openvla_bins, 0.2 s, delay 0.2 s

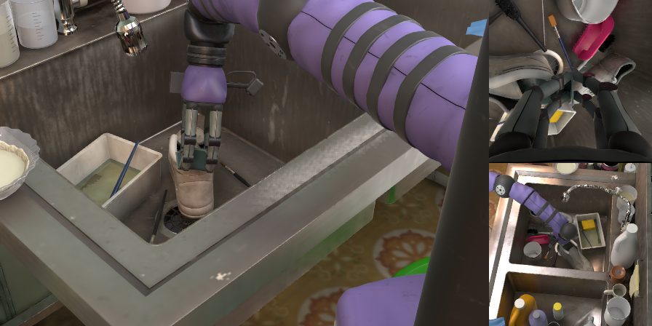R -73 -4 1083, -9 97 21, 15 22 -96, 0, tips 18 -5 148, 18 10 149, -18 9 148, -18 -6 147. Camera 796, 0 -79 -61

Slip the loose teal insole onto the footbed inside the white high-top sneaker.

130 126 131 128 129 129 0 128 128 128 128 128 128 128 128 128 128 128 128
